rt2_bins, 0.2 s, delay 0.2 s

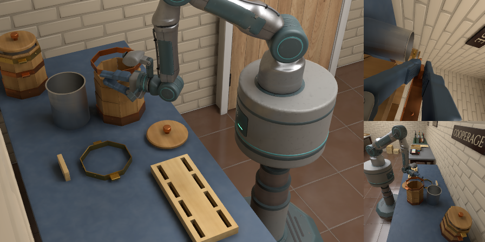R 631 -143 240, 89 -45 1, -1 -1 100, 10. Base. Camera 594 1375 1247, -12 -77 -63, -99 16 -1

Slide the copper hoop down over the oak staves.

0 116 131 129 126 128 156 255 128 128 128
